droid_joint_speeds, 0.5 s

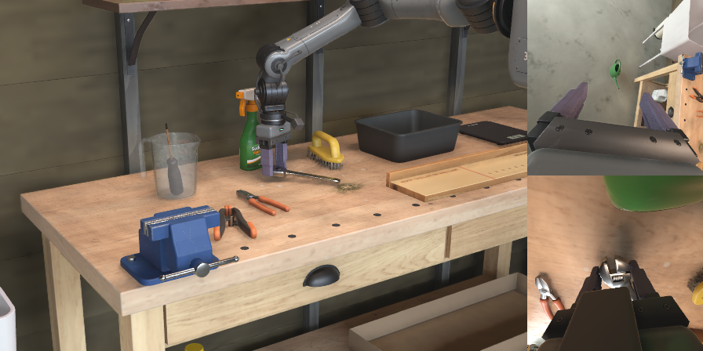R joints 44 88 -75 72 -60 10 144, 299 -689 31, 0 4 -100, -92 -39 -2, 53. L joints 27 102 -5 140 -65 3 -32, 410 349 364, 56 -15 -81, 3 -98 20, 94. Torso joints 518. Base. Camera 1374 958 653, -51 -80 -31, -84 54 0

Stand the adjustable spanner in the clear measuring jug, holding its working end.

[0.03, 0.35, 0.06, 0.63, 0.36, -0.50, 0.22, 0.54, 0.00, 0.00, 0.00, 0.00, 0.00, 0.00, 0.00, 0.00, 0.000, 0.000, 0.000, 0.000]
